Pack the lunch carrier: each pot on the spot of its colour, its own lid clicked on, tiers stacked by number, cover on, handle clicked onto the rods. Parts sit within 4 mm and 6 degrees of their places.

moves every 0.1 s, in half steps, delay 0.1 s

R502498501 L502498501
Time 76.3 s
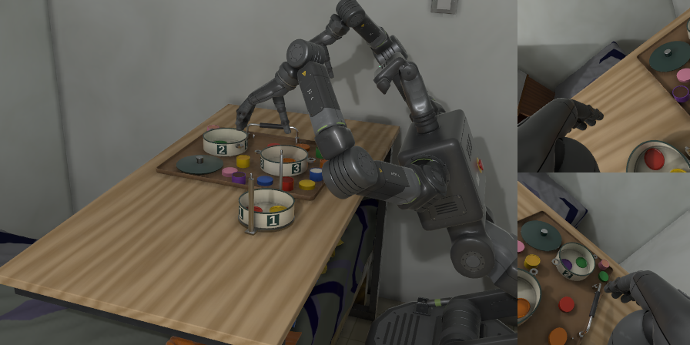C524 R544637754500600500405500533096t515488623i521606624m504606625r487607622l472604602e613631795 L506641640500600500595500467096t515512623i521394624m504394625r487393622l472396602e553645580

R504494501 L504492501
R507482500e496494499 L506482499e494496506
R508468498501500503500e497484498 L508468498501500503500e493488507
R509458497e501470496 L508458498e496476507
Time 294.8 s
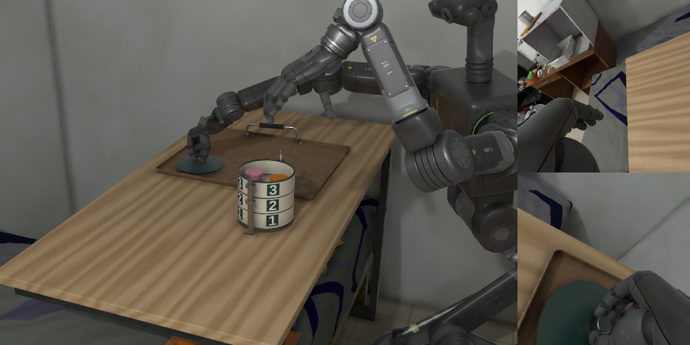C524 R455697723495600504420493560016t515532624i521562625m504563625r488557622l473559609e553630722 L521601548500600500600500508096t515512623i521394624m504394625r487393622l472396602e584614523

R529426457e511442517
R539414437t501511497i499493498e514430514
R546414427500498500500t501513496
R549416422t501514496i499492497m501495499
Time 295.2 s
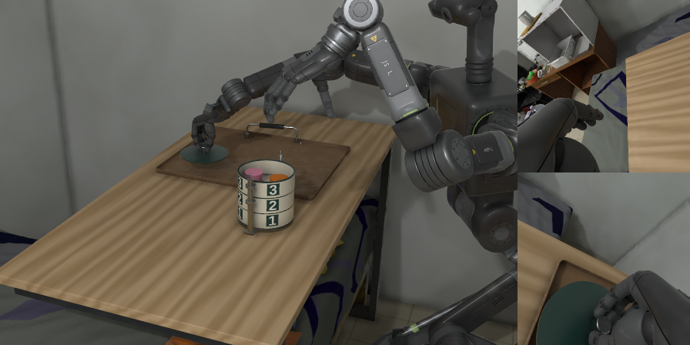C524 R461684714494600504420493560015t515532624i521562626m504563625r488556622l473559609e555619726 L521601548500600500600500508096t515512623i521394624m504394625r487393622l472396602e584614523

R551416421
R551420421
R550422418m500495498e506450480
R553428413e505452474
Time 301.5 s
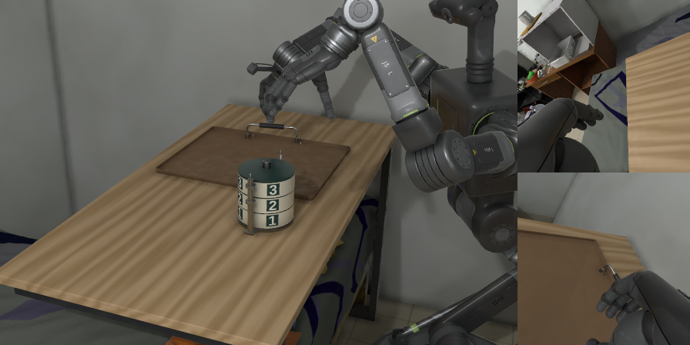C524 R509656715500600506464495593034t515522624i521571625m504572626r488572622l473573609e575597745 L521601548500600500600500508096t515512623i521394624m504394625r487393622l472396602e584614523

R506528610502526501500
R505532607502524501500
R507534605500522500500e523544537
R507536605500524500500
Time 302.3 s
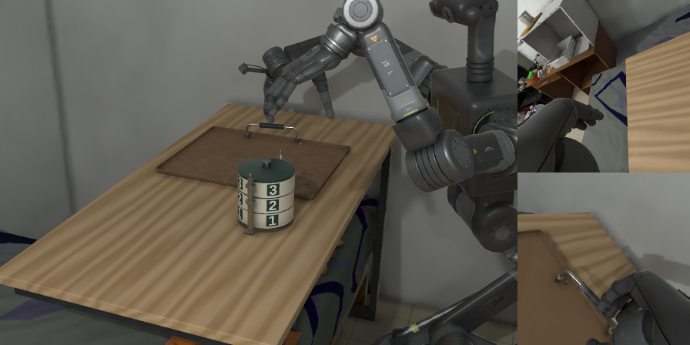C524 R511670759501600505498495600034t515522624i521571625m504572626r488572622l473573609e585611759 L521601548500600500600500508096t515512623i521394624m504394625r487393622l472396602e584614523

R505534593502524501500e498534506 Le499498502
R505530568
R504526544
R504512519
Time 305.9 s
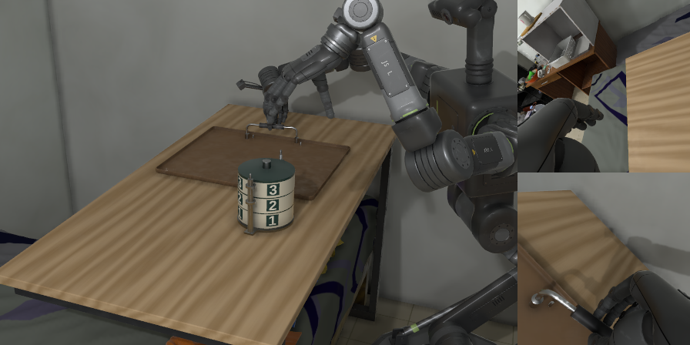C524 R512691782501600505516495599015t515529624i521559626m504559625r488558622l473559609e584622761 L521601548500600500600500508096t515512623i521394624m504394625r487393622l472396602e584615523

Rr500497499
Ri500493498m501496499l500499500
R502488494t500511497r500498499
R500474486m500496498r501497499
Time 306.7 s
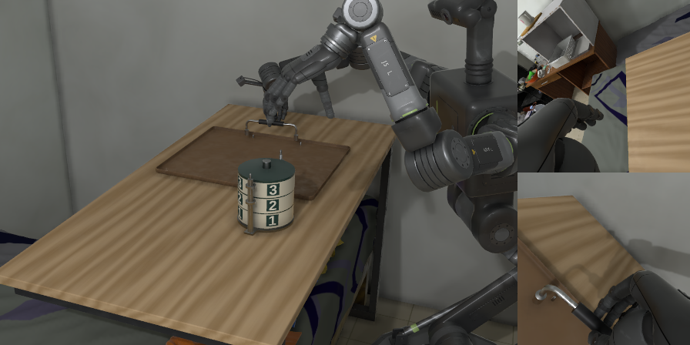C524 R512685776501600506513494599012t516531624i522560626m504558625r488555622l473555609e585621761 L521601548500600500600500508096t515512623i521394624m504394625r487393622l472396602e584615523

R498464402500468500500
R499464393500468500500e491480492
R498464388498470499500e483476482
R497464385498470499500e477472477
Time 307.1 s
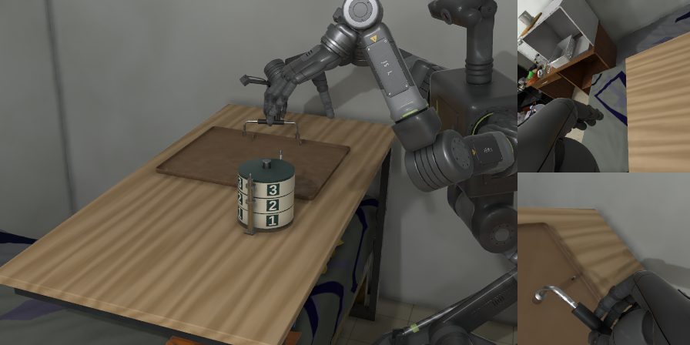C524 R511678757499600506493494600012t516531624i522559626m504558625r488555622l473555609e585618761 L521601548500600500600500508096t515512623i521394624m504394625r487393622l472396602e584614523

R497466385498470499500t498512497
R496466387500470500500
R496464387500470500500
R498464388500470500500e465474462
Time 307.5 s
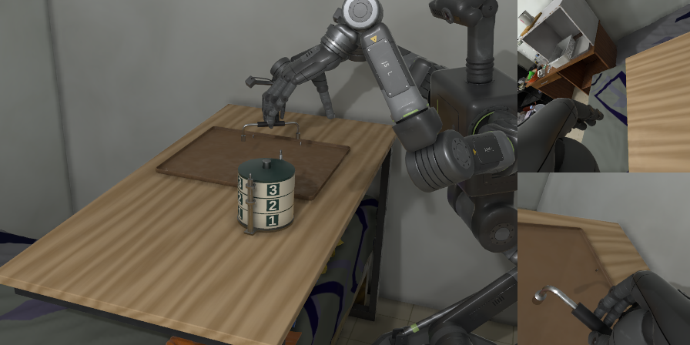C524 R510672734499600505473494596013t516531624i522559626m504558625r488556622l473555609e579613756 L521601548500600500600500508096t515512623i521394624m504394625r487393622l472396602e584614523

R498464388498470499500e464468457
R498464388497472501500
R497464390499472502500
R497466390500470500500
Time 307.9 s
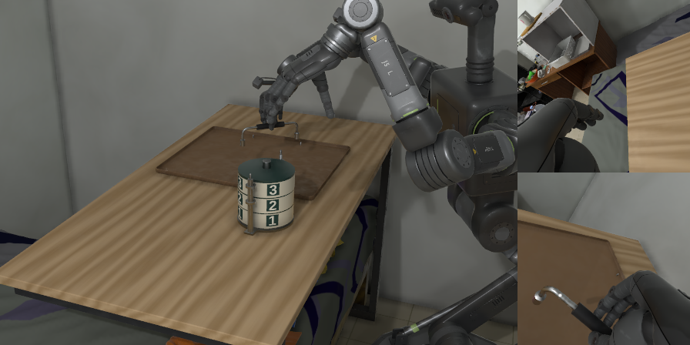C524 R509665711497600505454495588013t516531624i522559626m504558625r488556622l473555609e572607747 L521601548500600500600500508096t515512623i521394624m504394625r487393622l472396602e584614523

R495464389500470500500e463472439
R497466390498470499500e467470437
R497464390500472500500
R498464391500472500500
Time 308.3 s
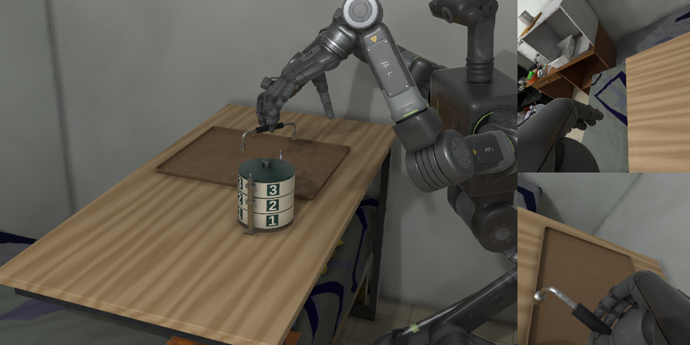C524 R508659689497600504436494577013t516531624i522559626m504558625r488556622l473555609e565602736 L521601548500600500600500508096t515512623i521394624m504394625r487393622l472396602e584614523

R498464391499470502500
R497466390497470501500e477478430
R497466390498468499500
R499466393500468500500
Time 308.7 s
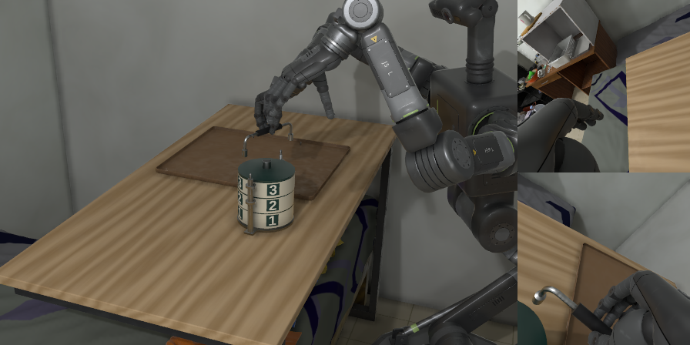C524 R508653669496600504424494564013t516531624i522559625m504558625r488556622l473555609e559598722 L521601548500600500600500508096t515512623i521394624m504394625r487393622l472396602e584614523

R500470403499468502500
R499476415499472502500
R497482433500480500500e493492452
R500492447
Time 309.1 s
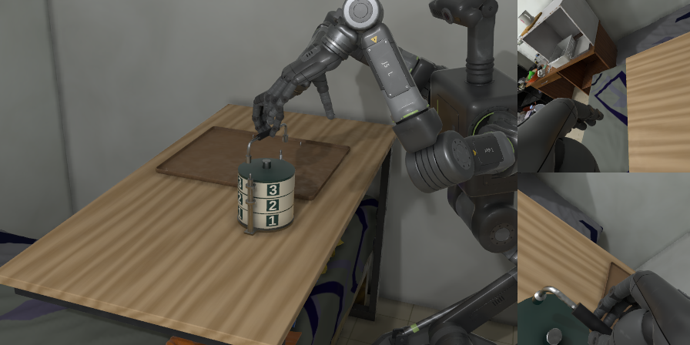C524 R507646646495600503411494544013t516531624i522559625m504558625r488556622l473555609e556596709 L521601547500600500600500508096t515512623i521394624m504394625r487393622l472396602e584614523

R501496467
R503498485497500501500
hold
R502498504
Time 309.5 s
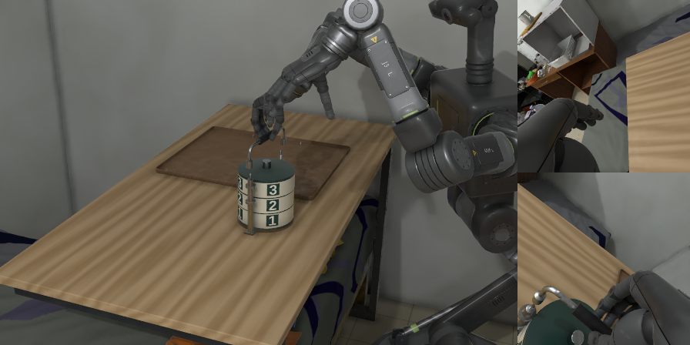C524 R506646638495600503409495541013t516531624i522559625m504558625r488556622l473555609e556595703 L521601547500600500600500508096t515512623i521394624m504394625r487393622l472396602e584614523

hold
hold
hold
R502498504
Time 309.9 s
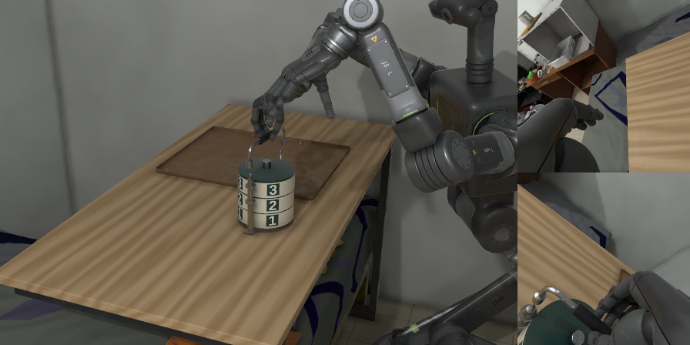C524 R506646638495600502409495541013t516531624i522559625m504558625r488556622l473555609e556595703 L521601548500600500600500508096t515512623i521394624m504394625r487393622l472396602e584614523

R501498506
R501498506
hold
hold
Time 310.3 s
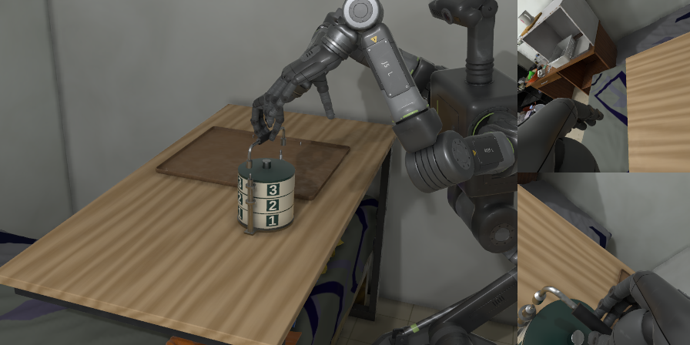C524 R506646638495600502409495541013t516531624i522559625m504558625r488556622l473555609e556595703 L521601548500600500600500508096t515512623i521394624m504394625r487393622l472396602e584614523

R501502503498496499500
R499506504499492497500
R499510504498492496500
R499508504498492496500
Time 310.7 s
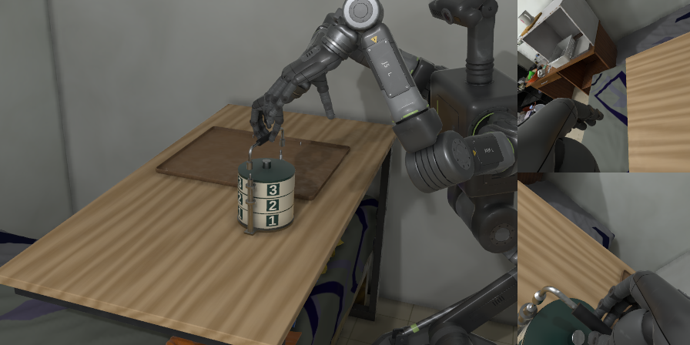C524 R506647638497600501407496538013t516531624i522559625m504558625r488556622l473555609e555596704 L521601547500600500600500508096t515512623i521394624m504394625r487393622l472396602e584614523

R501504503
hold
hold
R503498502
R503502502
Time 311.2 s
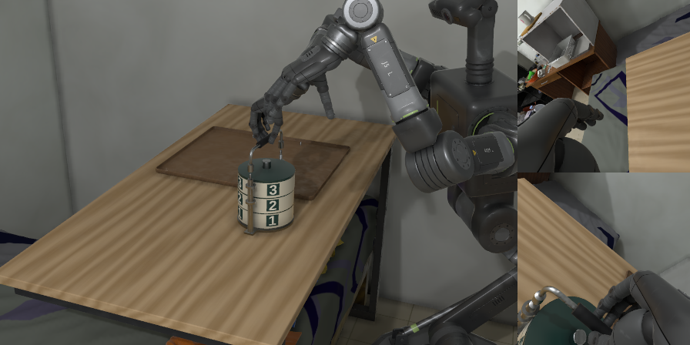C524 R506648638498600501406498535013t516531624i522559625m504558625r488556622l473555609e555597705 L521601547500600500600500508096t515512623i521394624m504394625r487393622l472396602e584614523

R501506503498500499500
R501508503
R501508503
R503508502
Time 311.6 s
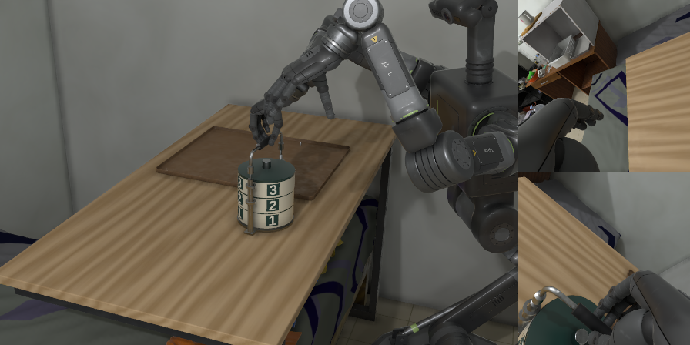C524 R506649638499600500406499535013t516531624i522559625m504558625r488556622l473555609e555598706 L521601547500600500600500508096t515512623i521394624m504394625r487393622l472396602e584614523

R503510502
R503508502
R501508503
R501508503
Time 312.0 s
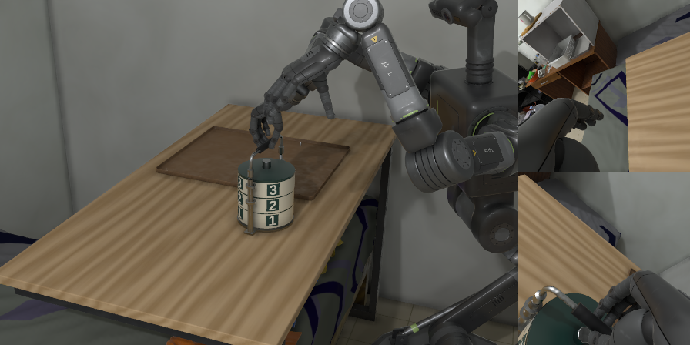C524 R506652638499600500406499535013t516531624i522559625m504558625r488556622l473555609e554599706 L521601547500600500600500508096t515512623i521394624m504394625r487393622l472396602e584614523

R502508501
R503504502
R502498501
hold
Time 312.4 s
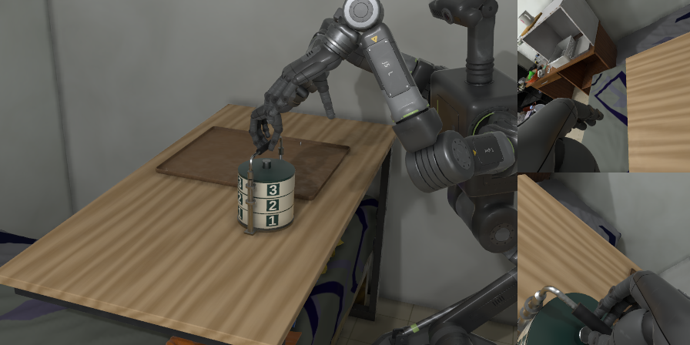C524 R506653638498600500406498535012t516531624i522559625m504558625r488556622l473555609e554600706 L522601548500600500600500508096t515512623i521394624m504394625r487393622l472396602e584614523

hold
R503498502
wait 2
Rt498511497i499495498m501498500r500499500
Rt499505499i500498499m500499500
Rt500499500i501500500m500500499r500501500
Ri500501500m500501499l500501500
Rt500498500i500502500m500502500r500502500l500503500
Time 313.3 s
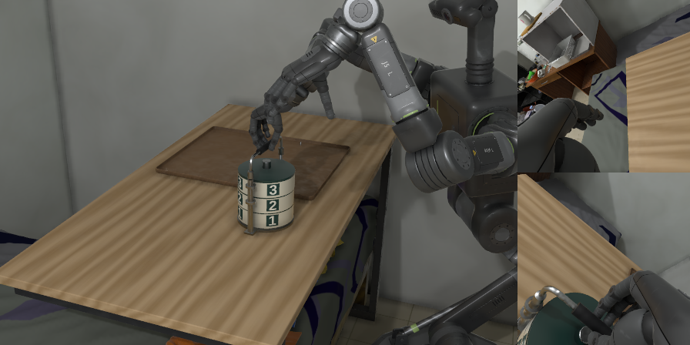C524 R506653638499600500406499535015t516530625i522560626m504559625r488557622l473555609e554600706 L521601548500600500600500508096t515512623i521394624m504394625r487393622l472396602e584614523

Rt500498500i500502500m500502500r500503500l500504500
Rt500497500i500503500m500503500r500503500l500504500
Rt500499500i500503500m500504500r500506500l500505500
Rt500501500r500506500l500508500
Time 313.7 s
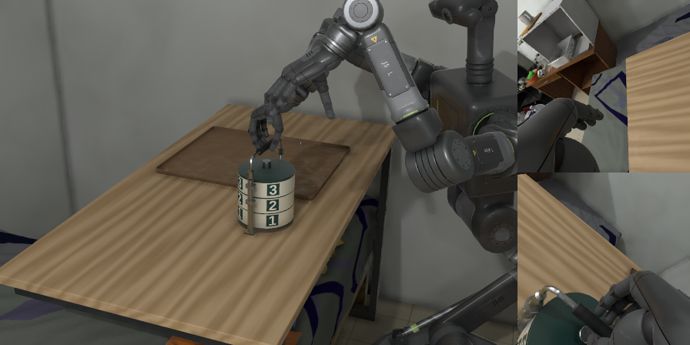C524 R506653638499600500406499535020t516527625i522563626m504562625r488560622l473560609e554600706 L521601547500600500600500508096t515512623i521394624m504394625r487393622l472396602e584614523

hold
Ri499500500m500501500
R502488504t499501500
R502478504
